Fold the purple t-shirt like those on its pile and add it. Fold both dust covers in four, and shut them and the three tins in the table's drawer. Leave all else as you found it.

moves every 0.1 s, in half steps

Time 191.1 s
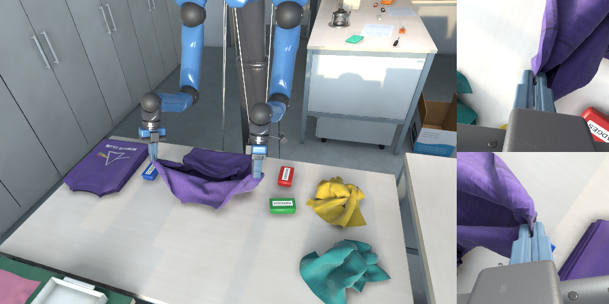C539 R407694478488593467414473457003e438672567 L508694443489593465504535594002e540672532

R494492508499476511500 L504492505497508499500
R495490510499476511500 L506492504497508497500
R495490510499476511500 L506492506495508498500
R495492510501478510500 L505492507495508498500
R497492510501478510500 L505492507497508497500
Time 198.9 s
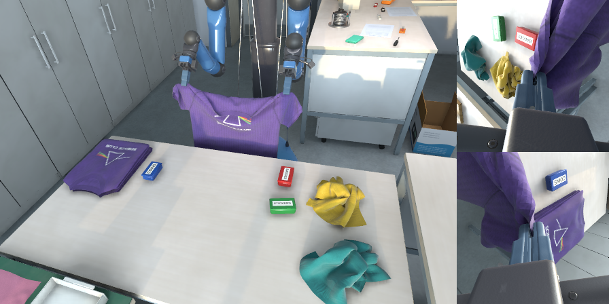C539 R433665577478574437476433430003e469682661 L549665537478574437525567570002e574682625

hold
hold
hold
hold
hold
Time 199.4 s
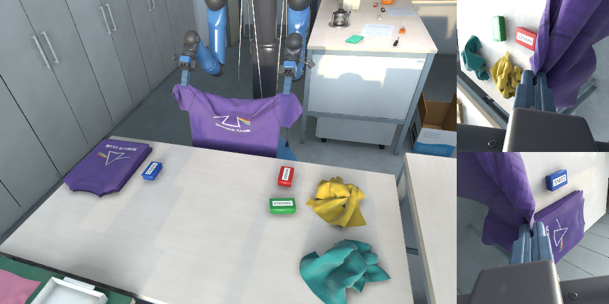C539 R433665577478574437476433430003e469682661 L549665537478574437525567570002e574682625

hold
hold
hold
hold
hold
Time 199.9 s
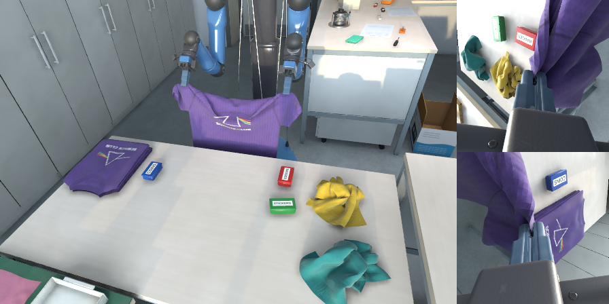C539 R433665577478574437476433430003e469682661 L549665537478574437525567570002e574682625

hold
hold
hold
hold
hold
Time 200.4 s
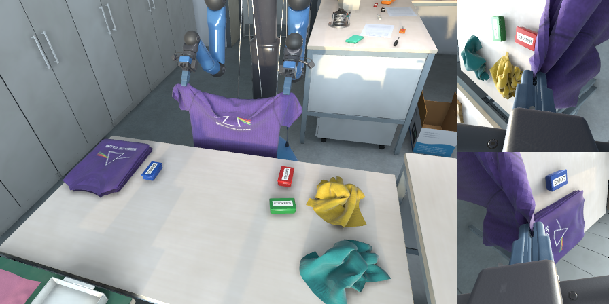C539 R433665577478574437476433430003e469682661 L549665537478574437525567570002e574682625

hold
hold
hold
hold
hold
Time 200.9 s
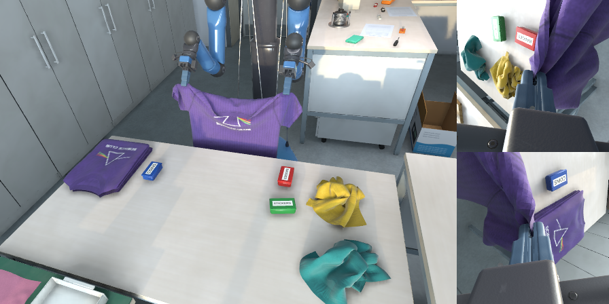C539 R433665577478574437476433430003e469682661 L549665537478575437525567570002e574682625

hold
hold
hold
hold
hold
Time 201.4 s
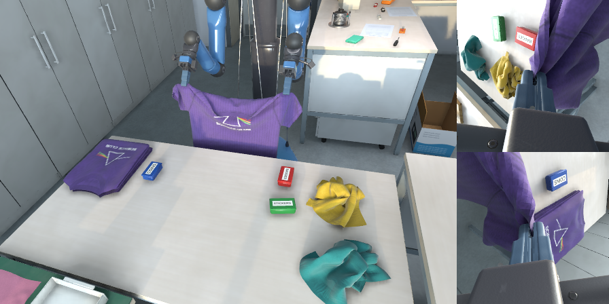C539 R433665577478574437476433430003e469682661 L549665537478574437525567570002e574682625

hold
hold
hold
hold
R497506491502500499500 L497506491502500499500
R493514481 L493514481
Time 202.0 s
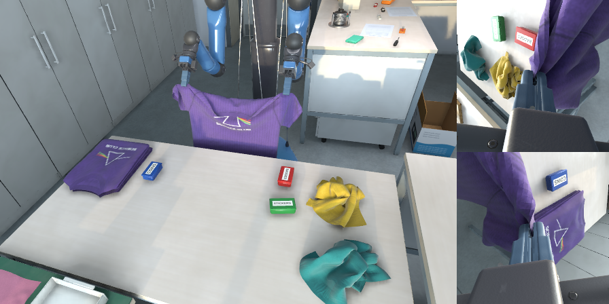C539 R433666576478575437476434429003e469682660 L548666536478575438525566571002e574682624

R489518474504500499500 L491518474504500499500
R487522469504500499500 L491522469506500498500
R486524465504500499500 L489524463506500498500
R485524463506500498500 L488524460504500499500
R484524459508500497500 L487526458506500498500
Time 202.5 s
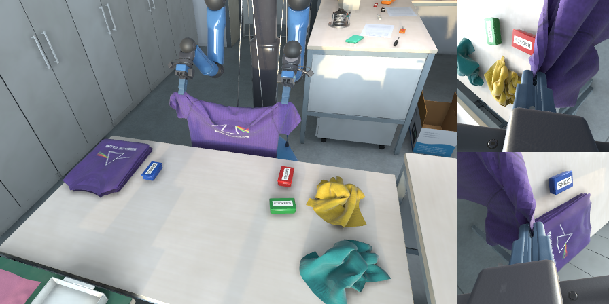C539 R429672567480578441475438426003e466680655 L545672527479578441526562574002e572680618

R482526455506500498500 L487526456506500498500
R484526453506500498500 L484526455506498498500
R484526453508500497500 L484526453507498495500
R483524451508500497500 L485524450507500495500
R480524450508500497500 L484524448508500497500
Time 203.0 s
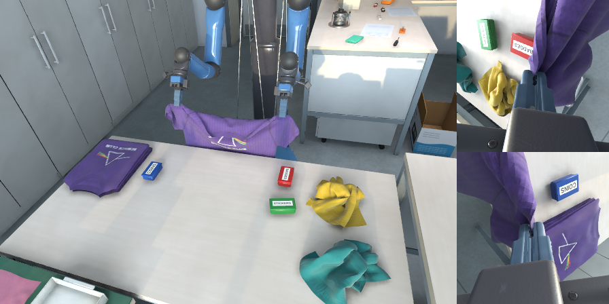C539 R424680554482583447473444422003e462677645 L541680514482583447527556578002e569677608

R480522450506500498500 L484522448508500497500
R483520451506500500500 L482520449508500497500
R483518451508500499500 L483518451506500498500
R482518453508500497500 L485518452506500498500
R482516455506500498500 L487516456506500498500
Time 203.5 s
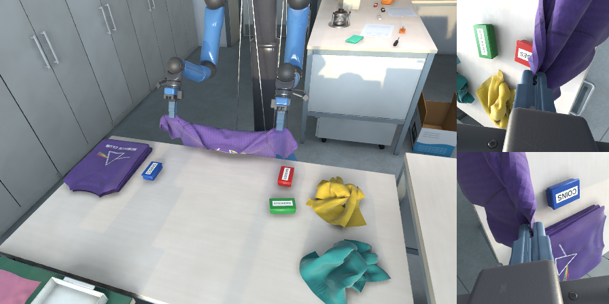C539 R419686540484587453472450418003e457670633 L536686499484587453528550582002e565671596

R485514457506500498500 L487514458506500498500
R486510460506500498500 L488512460506500498500
R488508464504500499500 L489510463506500498500
R489508470504500499500 L489508470504500499500
R491506475504500499500 L491504475502500499500
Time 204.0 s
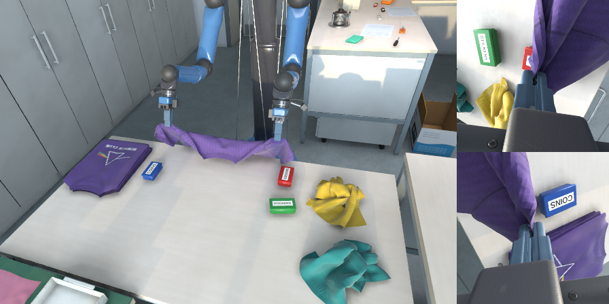C539 R415690529486589458471455415003e454663623 L533690488485589458529545585002e562664586

R495502487 L495502487502500499500
hold
hold
hold
hold
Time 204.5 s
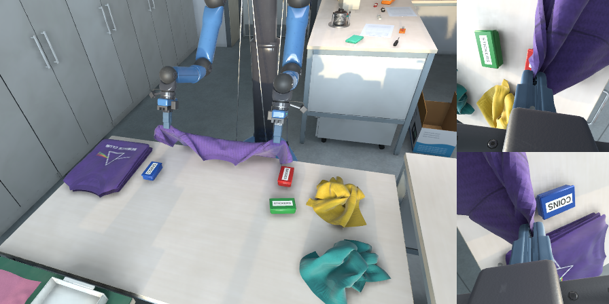C539 R415690527486590458471456415003e453662622 L532690487486590458529544585002e562662584

hold
R501500502 L501498502
hold
R501498502
hold
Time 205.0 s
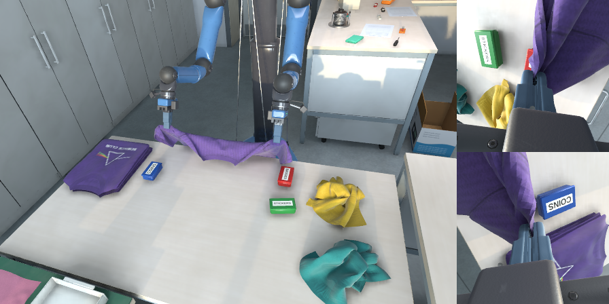C539 R415690527486590458471456415003e453662622 L532690487486590459529544585002e562662584

hold
hold
hold
B501500500
B503500500
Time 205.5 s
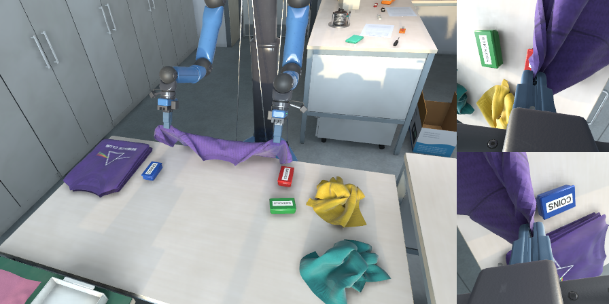C539 R415690527486590458471456415003e453662622 L532690487486590459529544585002e562662584

B506500500
B508500500
B510500500
B512500500
B515500500
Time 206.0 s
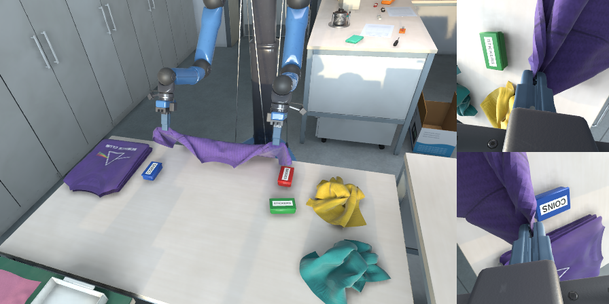C539 R413690523486590458471456415003e452662617 L531690482486590458529544585002e560662580

B517500500
L502500499 B519500500
B520500500
B522500500
B524500500
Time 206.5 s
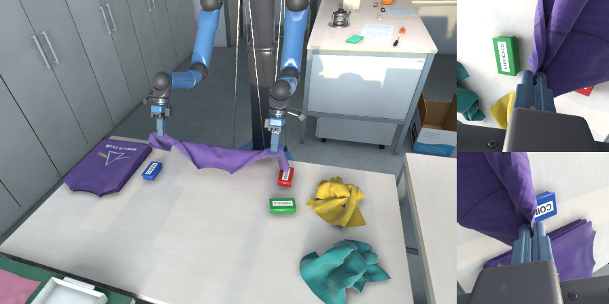C539 R410690513486590458471456415003e448662607 L527690472486590459529544585002e557662569

B526500500
B527500500
B528500500
B529500500
B530500500
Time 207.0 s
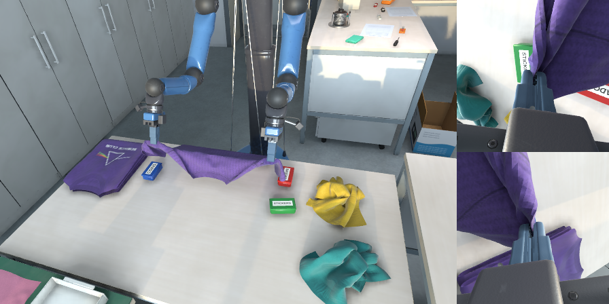C539 R405690498486590458471456415003e443662592 L522690458486590459529544585002e552662555

B531500501
B532500501
L500500500 B533500500
B533500500
B533500500
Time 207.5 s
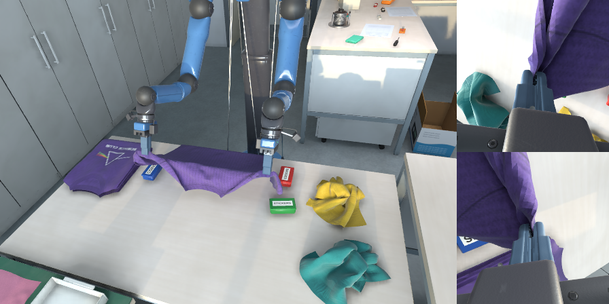C539 R399690483486590458471456415003e437662575 L517690442486590458529544585002e546662538

B533500500
B533500500
B533500500
B533500500
B532500500
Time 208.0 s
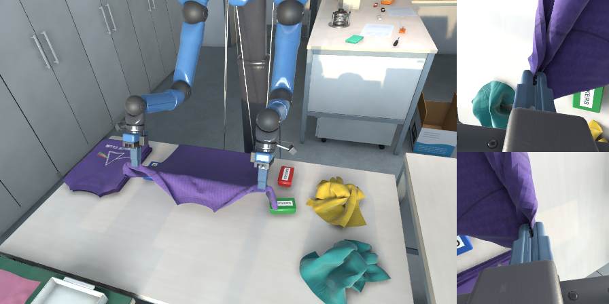C539 R393690463486590458471456415003e431662558 L511690423486590458529544585002e540662520

B531500500
B530500500
B530500500
B528500500
B527500500
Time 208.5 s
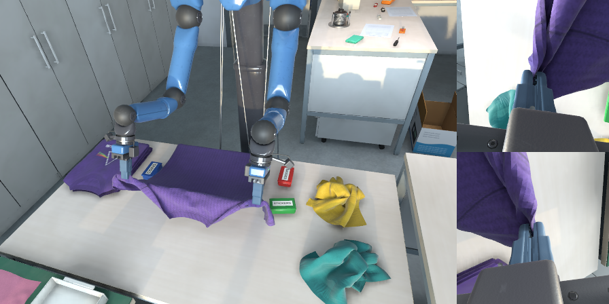C539 R387690447486590458471456415003e425662542 L505690407486590459529544585002e534662505

B525500500
B524500501
B522500501
B520500500
B518500499
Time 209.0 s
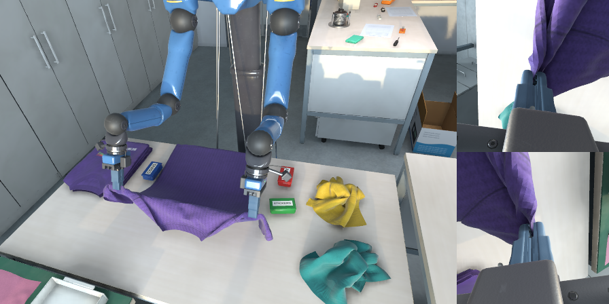C539 R384690436486590458471456415003e421662529 L501690396486590459529544585002e530662492

B516500500
R501498502 B515500500
B513500500
B510500500
B507500500
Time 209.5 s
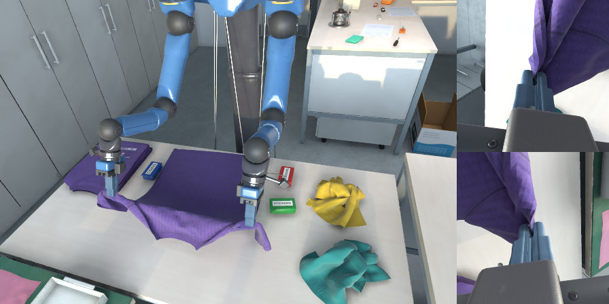C539 R381690427486590458471456415003e419662522 L498690387486590459529544585002e528662485

B505500500
B503500500
hold
hold
hold
hold
